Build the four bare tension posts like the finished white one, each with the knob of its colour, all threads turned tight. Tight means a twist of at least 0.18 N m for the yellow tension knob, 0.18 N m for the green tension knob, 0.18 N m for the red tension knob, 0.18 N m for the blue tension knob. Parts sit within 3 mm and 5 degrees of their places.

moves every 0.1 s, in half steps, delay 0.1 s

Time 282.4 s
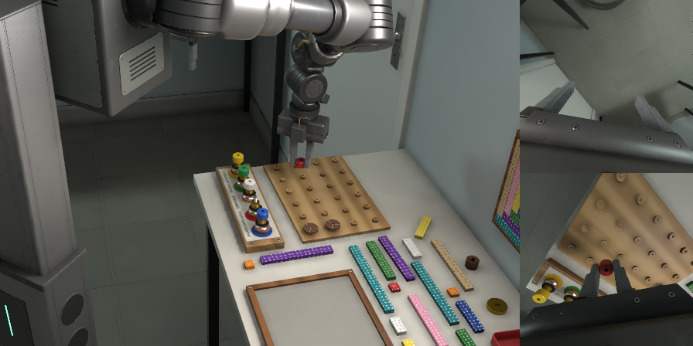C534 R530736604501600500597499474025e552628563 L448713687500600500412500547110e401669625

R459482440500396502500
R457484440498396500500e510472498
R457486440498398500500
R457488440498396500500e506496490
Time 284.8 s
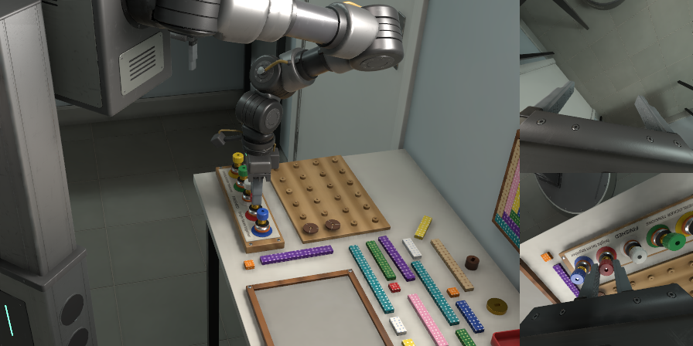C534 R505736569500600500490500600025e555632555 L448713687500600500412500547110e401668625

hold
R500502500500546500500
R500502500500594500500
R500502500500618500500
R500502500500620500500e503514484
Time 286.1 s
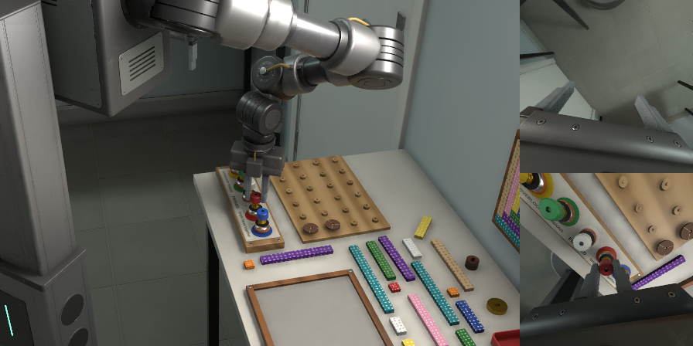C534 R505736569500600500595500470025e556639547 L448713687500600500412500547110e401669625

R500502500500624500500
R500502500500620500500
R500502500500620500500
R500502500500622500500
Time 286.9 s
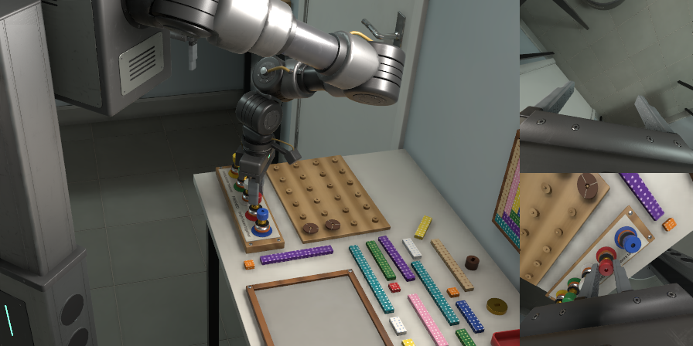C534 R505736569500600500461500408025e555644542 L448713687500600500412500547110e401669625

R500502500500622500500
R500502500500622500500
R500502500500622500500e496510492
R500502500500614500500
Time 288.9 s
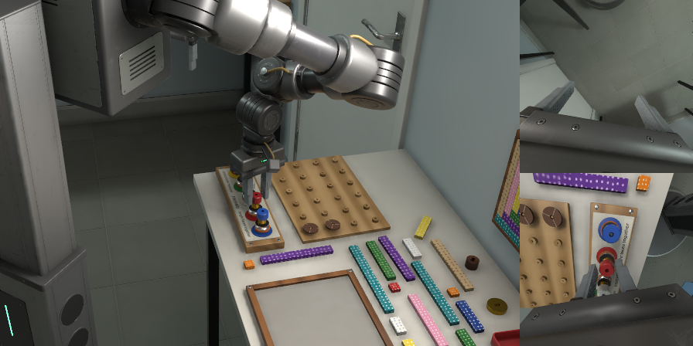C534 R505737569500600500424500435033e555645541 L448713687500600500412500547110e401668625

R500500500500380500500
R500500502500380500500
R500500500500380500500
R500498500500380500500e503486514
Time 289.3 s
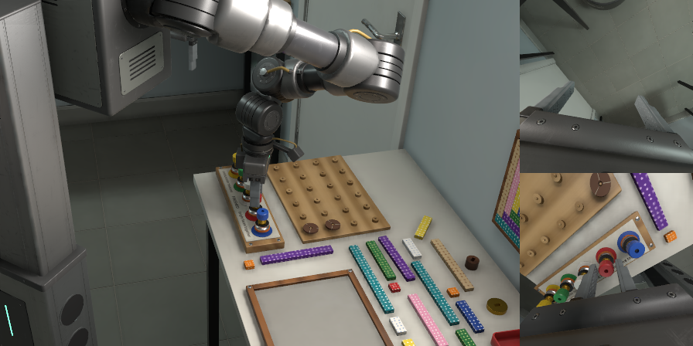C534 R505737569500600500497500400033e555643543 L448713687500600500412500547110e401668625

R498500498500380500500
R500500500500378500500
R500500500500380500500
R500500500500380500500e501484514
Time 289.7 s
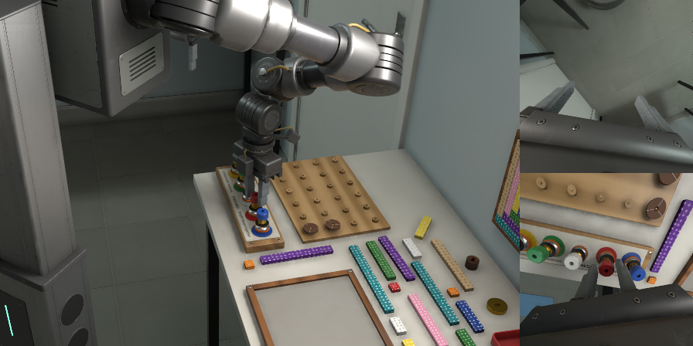C534 R505737569500600500573500432033e556641546 L448713687500600500412500547110e401669625

R500500500500380500500
R500500500500380500500
R500500500500380502500
R498500500498378500500e501486516
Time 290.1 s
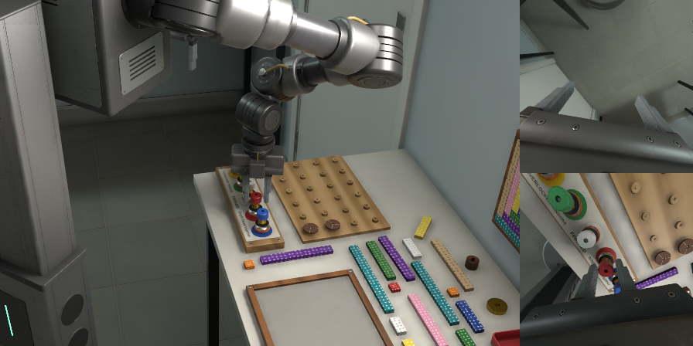C534 R505737569500600500600499508033e556638548 L448713687500600500412500547110e401668625

R500498500500378500500
R500498500500380500500
R500500498500380500500e499484516
R498500500500380500500
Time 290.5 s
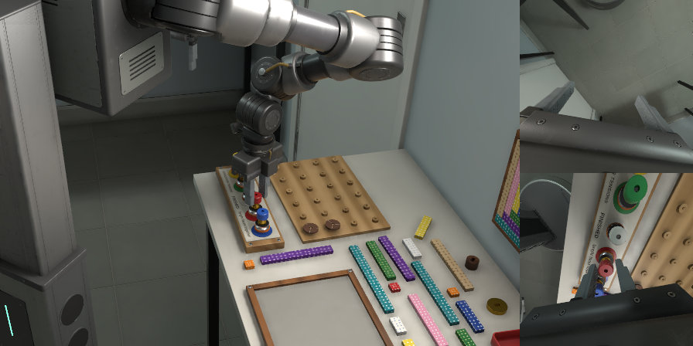C534 R505736569500600500561500579033e556635551 L448713687500600500412500547110e401668625

R500500500500388500500
R500500500500428500500
R500500500500470500500
hold
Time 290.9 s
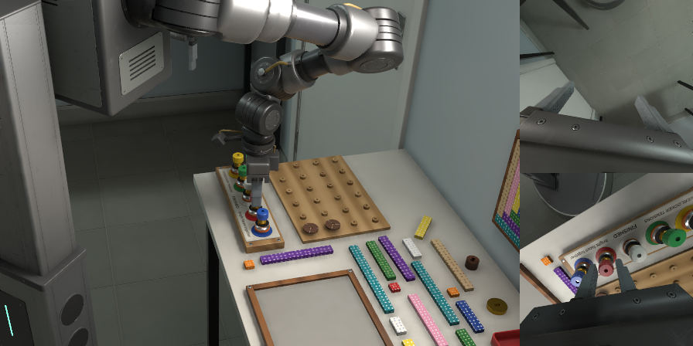C534 R505737569500600500493500600033e555633554 L448713687500600500412500547110e401668625

hold
R500500500500500500467
hold
hold
hold
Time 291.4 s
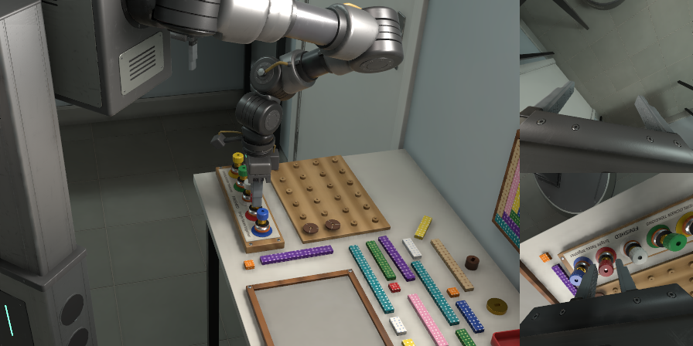C534 R505737569500600500490500600027e555633554 L448713687500600500412500547110e401668625

R500500500500508500500
R500500500500546500500
R500500500500590500500
R500500500500614500500e503510488
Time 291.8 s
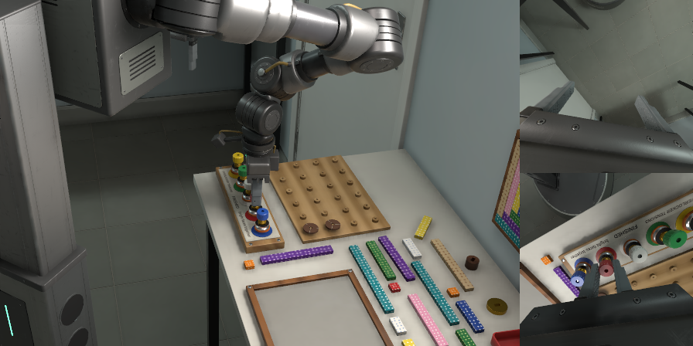C534 R505737569500600500502500600024e555633553 L448713687500600500412500547110e401668625

R500500500500620500500
R500500500500620500500
R500500500500622500500
R500500500500622500500
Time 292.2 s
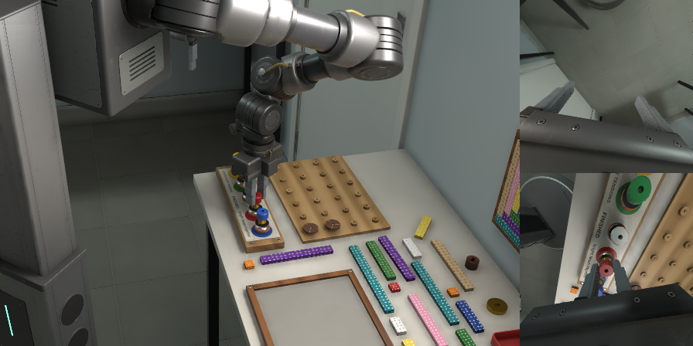C534 R505737569500600500574500568024e556636551 L448713687500600500412500547110e401669625

R500500502500620500500e500510490
R500500502500620500500
R500500502500620500500
R500500500500622500500
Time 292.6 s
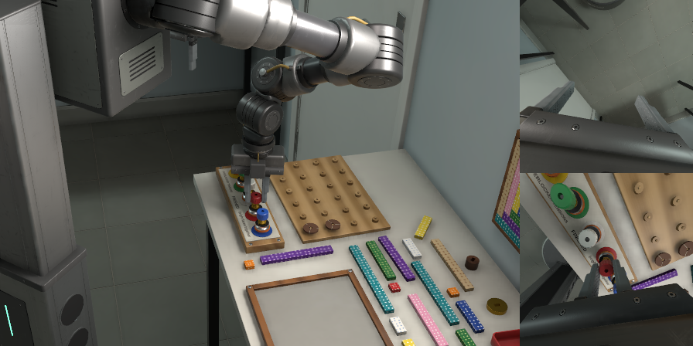C534 R505737569500600500600500491024e556639548 L448713687500600500412500547110e401669625

R500500500500622498500
R500500500500618498500e498508494
R500500500500620500500
R500500500498622500500
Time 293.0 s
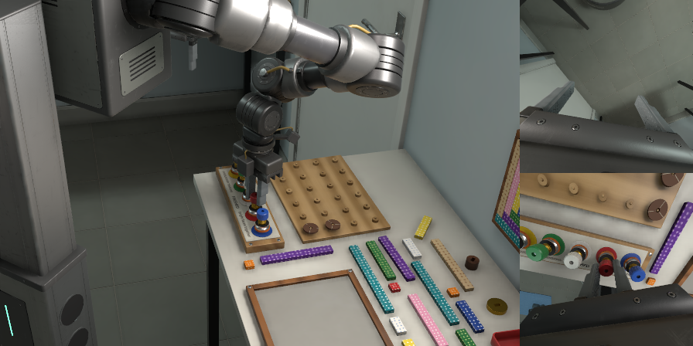C534 R505737569500600500560500420024e556641545 L448713687500600500412500547110e401669625

R502500500498622500500
R502500500500618500500
R502500500500620500500e498508494
R500500500498620500500
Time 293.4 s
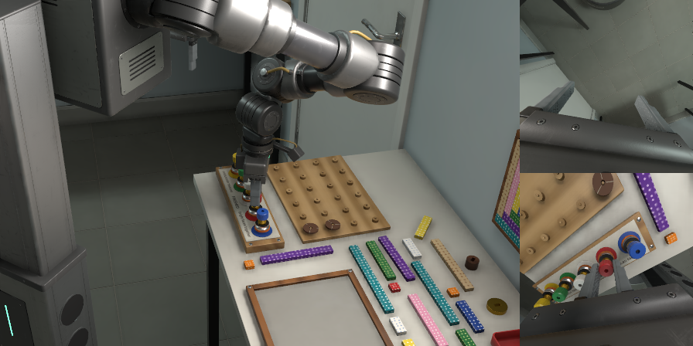C534 R505737569500600500480500402024e555644542 L448713687500600500412500547110e401668625

R500500500498620500500
R500500500500620500500
R500500500500620500500
R500500500500622500500
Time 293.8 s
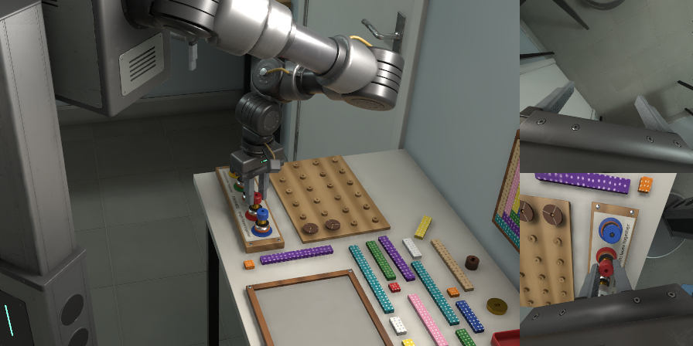C534 R505737569500600500414500449024e555646541 L448713687500600500412500547110e401669625

R500500500500612500500e498506492
R500500500500574500500
hold
hold
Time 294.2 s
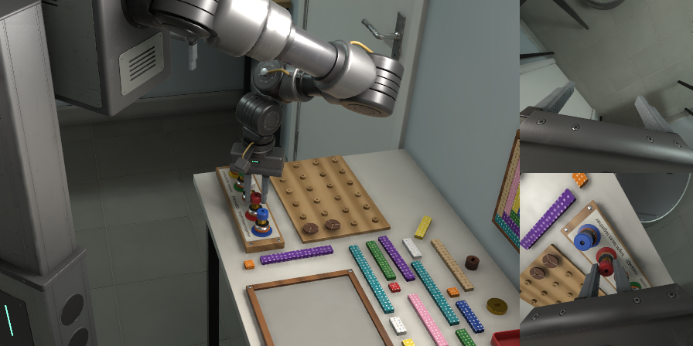C534 R505737569500600500402500519024e554648539 L448713687500600500412500547110e401668625

hold
R500500500500500500510
R500500500500500500509
hold
hold
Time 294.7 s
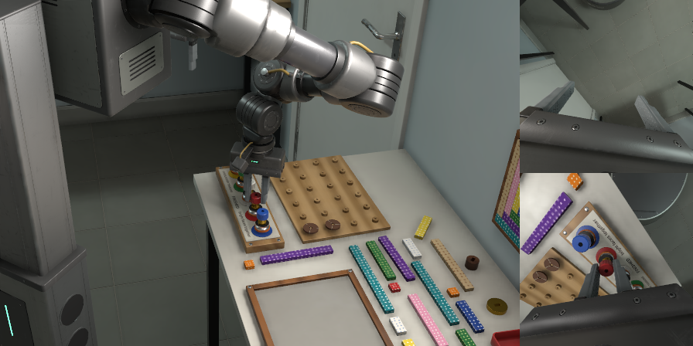C534 R505737569500600500402500522031e554648539 L448713687500600500412500547110e401669625

R500500500500492500500
R500500500500454500500
R500498500500410500500
R500498500500386500500
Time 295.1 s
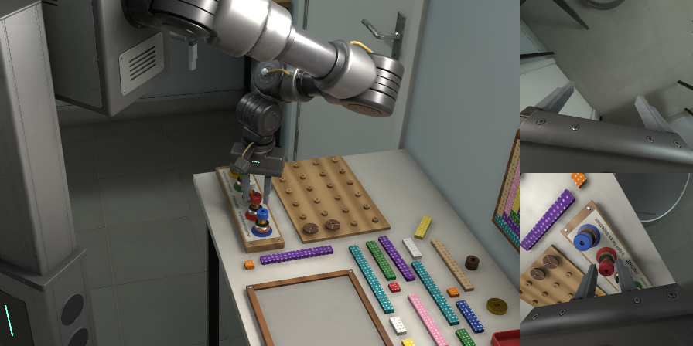C534 R505737569500600500400500510033e554648539 L448713687500600500412500547110e401669625

R500500500500382500500e503486512
R500500500500382500500
R500500500500380500500
R498500498500380500500
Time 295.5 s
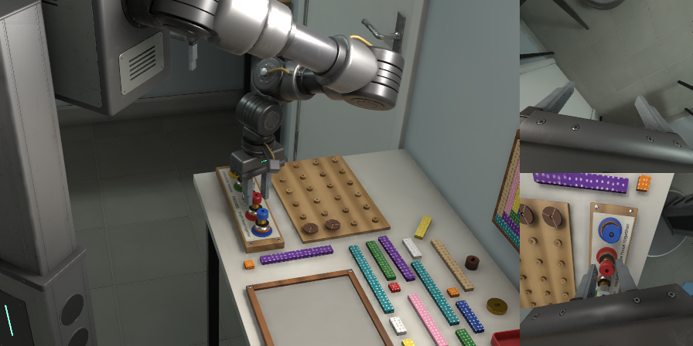C534 R505737569500600500424500435033e555645541 L448713687500600500412500547110e401668625

R498498500500380500500e503488512
R500498502500380500500
R500500500500380500500
R500500500500378500500e503486512
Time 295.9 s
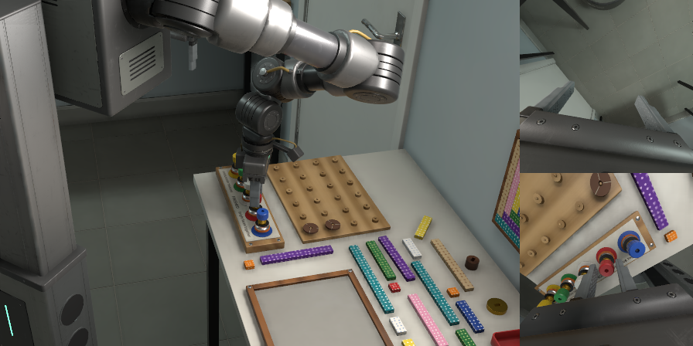C534 R505737569500600500497500400033e555643543 L448713687500600500412500547110e401668625

R500500498500378500500
R500498500500380500500
R500500500500380502500
R500500500500380500500e501484516
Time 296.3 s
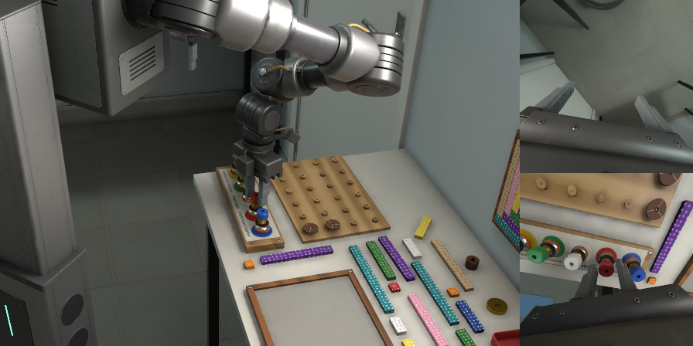C534 R505737569500600500573500431033e556641545 L448713687500600500412500547110e401669625

R500500500500380500500
R498498500500380500500
R498498500500380500500
R500500500500380500500
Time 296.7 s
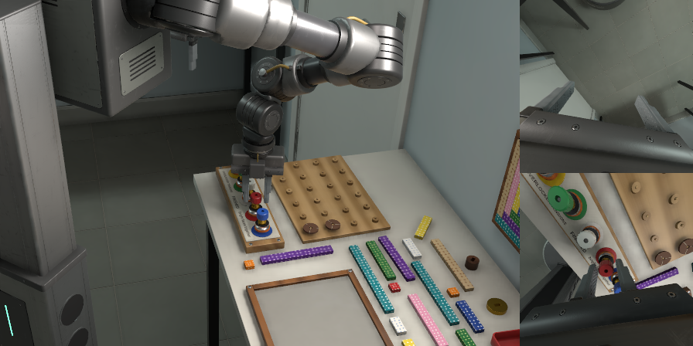C534 R505737569500600500600500508033e556638548 L448713687500600500412500547110e401669625

R500500500500380500500e499484516
R500500500500380500500
R500498500500380500500
R500498500500380500500
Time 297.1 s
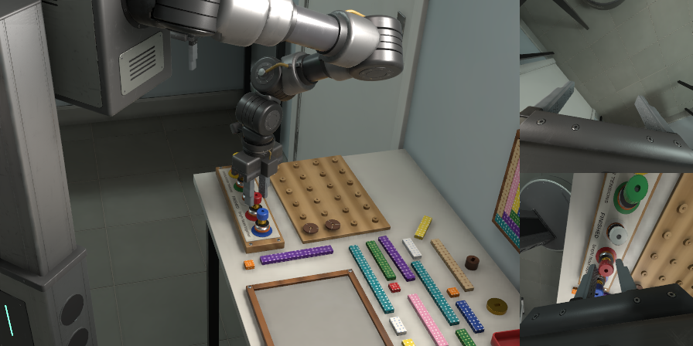C534 R505737569500600500561500580033e556635551 L448713687500600500412500547110e401668625

R500500500500386500500
R500500500500428500500e497488514
R500500500500470500500
hold
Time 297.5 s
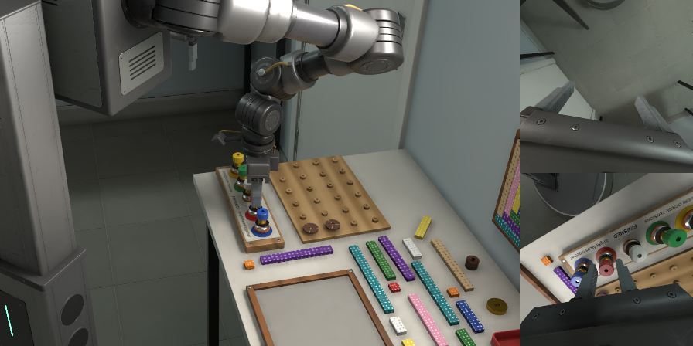C534 R505737569500600501493500600033e555633554 L448713687500600500412500547110e401668625

hold
hold
R500500500498500500467
hold
hold
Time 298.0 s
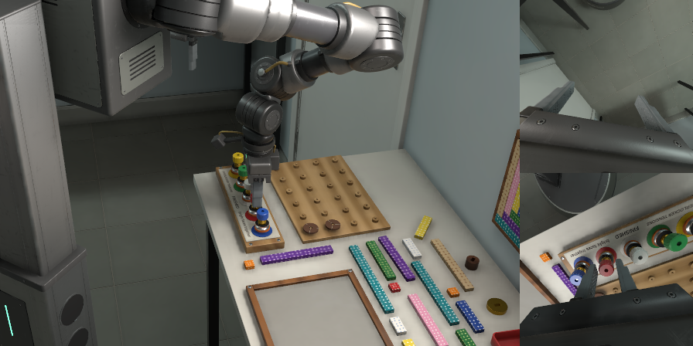C534 R505737569500600500490500599033e555633554 L448713687500600500412500547110e401668625

hold
hold
hold
R500498500502526500500
R500498500502570500500
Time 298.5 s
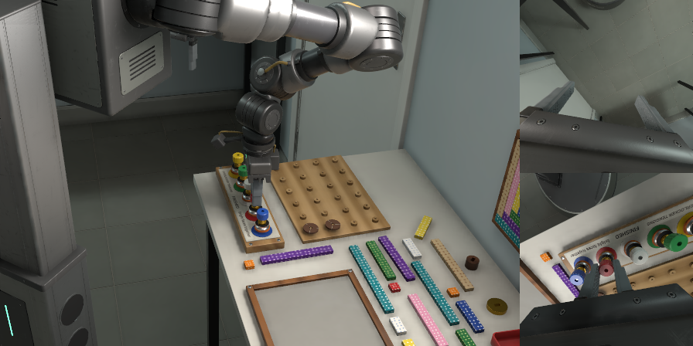C534 R505737569500600499490501599025e555633555 L448713687500600500412500547110e401668625

R500498500500604500500
R500498500500618500500
R500498500500620500500
R500498502500622500500e503510488
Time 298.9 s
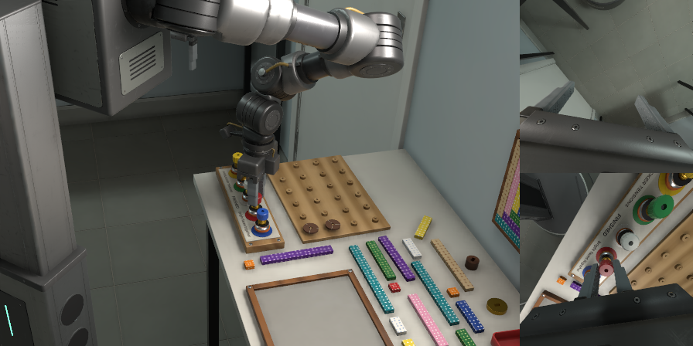C534 R505737569500600500549500587025e556635551 L448713687500600500412500547110e401668625

R500498502500618500500
R500498502500618500500
R500498502500620498500
R500498502500622498500
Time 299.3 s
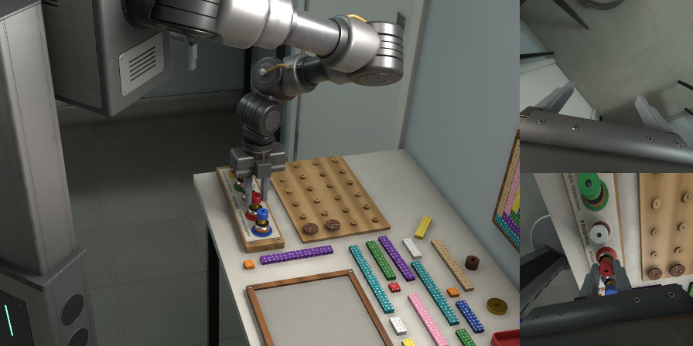C534 R505737569500600500598500522025e556638548 L448713687500600500412500547110e401669625

R500498502500620500500e498508490
R500498502500620500500
R502498502500620500500
R502498502500620500500
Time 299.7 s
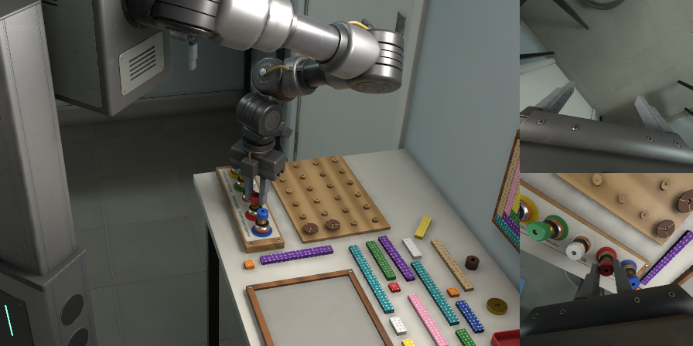C534 R505737569500600500581500441025e556640546 L448713687500600500412500547110e401668625

R502498500500620498500e498510492
R502498500500618498500
R502498500500618500500
R502498500500620500500
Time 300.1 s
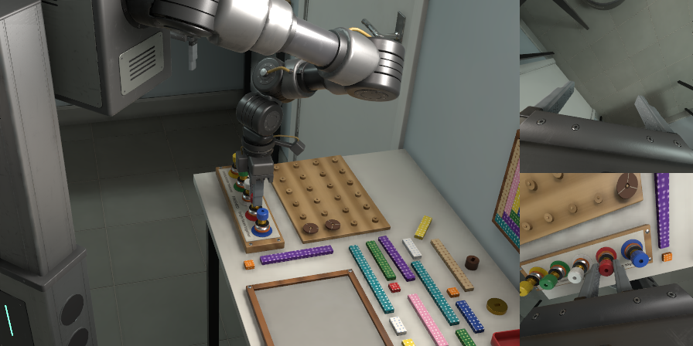C534 R505737569500600500511500401025e555643543 L448713687500600500412500547110e401668625

R502498500498620500500e498506496
R502498500498622500500
R502498500498618500500
R502498500500618500500
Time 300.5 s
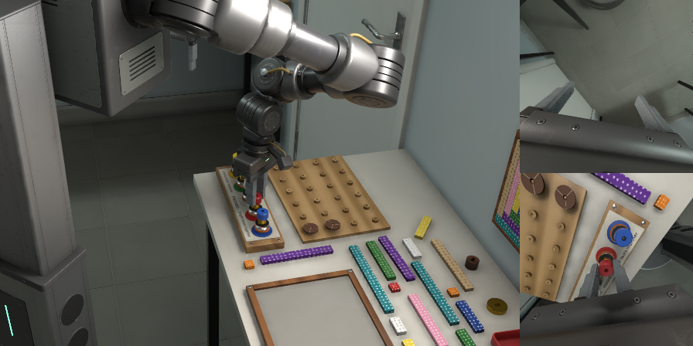C534 R505737569500600500433500426025e555645541 L448713687500600500412500547110e401669625

R502498500500622500500
R502500500498622500500e496508496
R502498500498596500500
R500498500500550500500
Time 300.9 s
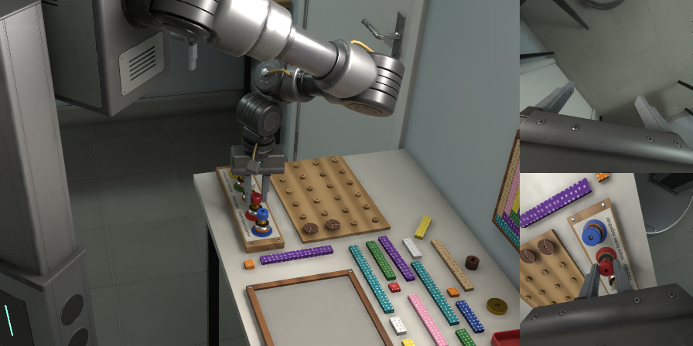C534 R505737569500600500400500500025e554648539 L448713687500600500412500547110e401669625

hold
hold
hold
R500498500500498500510
R500498500500500500508
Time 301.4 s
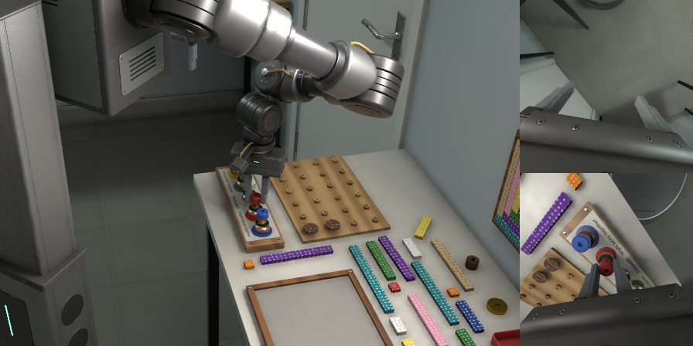C534 R505737569500600500402500522025e554648539 L448713687500600500412500547110e401669625

hold
hold
R500500500500474500500
R500500500500430500500
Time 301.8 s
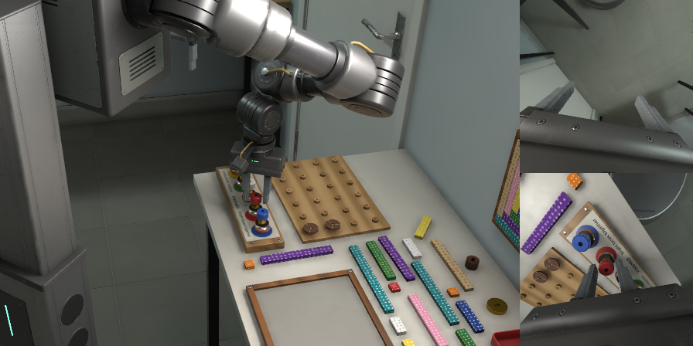C534 R505737569500600500402500522033e554648539 L448713687500600500412500547110e401669625

R500500500500394500500
R500500498500382500500e501488512
R500500498500380500500
R500500500500378500500
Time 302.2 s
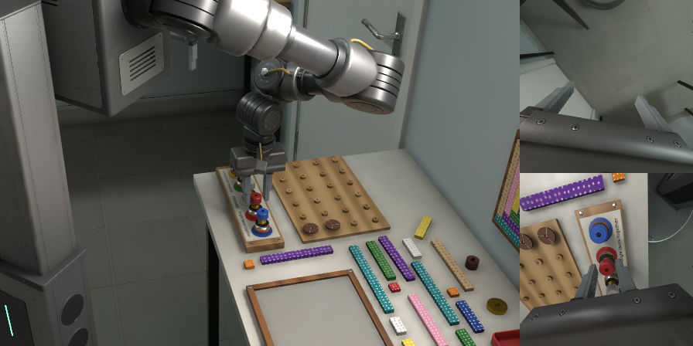C534 R505737569500600500408500462033e555646540 L448713687500600500412500547110e401669625

R498500500500380500500
R500500500500382500500e503486514
R500498500500380500500
R500498500500380500500
